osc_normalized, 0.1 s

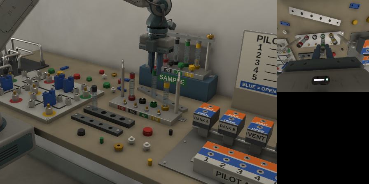R 522 -351 1009, -1 0 -100, 0 -100 0, 18. Base. Camera -357 -849 1369, 77 49 -40, 55 -83 3

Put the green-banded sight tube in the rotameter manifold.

[-0.001, -0.001, -0.004, 0.000, 0.000, 0.000, 0.80, 0.000, 0.000, 0.000]
